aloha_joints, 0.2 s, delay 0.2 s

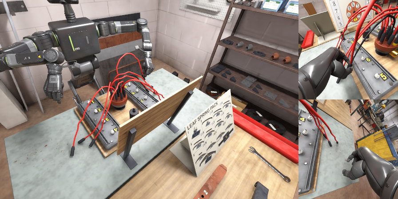R joints 95 57 -87 115 57 -101 80, 467 -308 213, -9 -15 -98, 87 -50 0, 17, tips 15 24 125, 15 70 126, 6 43 74, -10 40 66, -22 39 60. L joints 98 69 -108 105 92 -31 34, 502 255 151, -1 -45 -89, -99 13 -5, 2, tips 15 -35 123, 17 -60 124, 6 -45 63, -10 -43 55, -22 -42 51. Torso joints 327. Base. Camera 1198 -337 764, -53 50 -68, 66 75 5
[1.711, 1.211, -1.890, 1.830, 1.599, -0.542, 0.599, 0.02, 0.015, -0.035, 0.123, 0.017, -0.060, 0.124, 0.006, -0.045, 0.063, -0.010, -0.043, 0.055, -0.022, -0.042, 0.051, 1.655, 0.992, -1.514, 2.007, 0.991, -1.760, 1.392, 0.18, 0.015, 0.024, 0.125, 0.015, 0.070, 0.126, 0.006, 0.043, 0.074, -0.010, 0.040, 0.066, -0.022, 0.039, 0.060, 0.327, 0.000, 0.000, 0.000]

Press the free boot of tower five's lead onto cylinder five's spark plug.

[1.685, 1.259, -1.914, 2.101, 1.213, -0.408, 1.252, 0.00, 0.022, -0.066, 0.108, 0.021, -0.030, 0.108, 0.006, -0.044, 0.063, -0.010, -0.043, 0.055, -0.021, -0.041, 0.051, 1.657, 0.992, -1.513, 2.008, 0.991, -1.762, 1.392, 0.18, 0.015, 0.024, 0.125, 0.015, 0.070, 0.126, 0.006, 0.043, 0.074, -0.010, 0.040, 0.065, -0.021, 0.039, 0.059, 0.326, 0.000, 0.000, 0.000]
